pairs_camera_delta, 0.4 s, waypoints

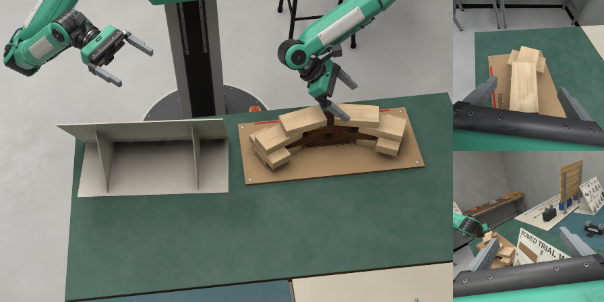R -229 -208 1633, 82 51 -27, -58 68 -45, 110. L 330 -135 1799, 75 55 37, -28 77 -58, 110. Base. Camera 1516, -5 -61 -79

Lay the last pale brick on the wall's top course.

R: position x=+0 y=+0 z=+0 | L: position x=-25 y=-26 z=-34 rotation rx=+1.1 ry=+10.1 rz=+12.6 | base forward=+0 left=+0 turn_left=+0.0
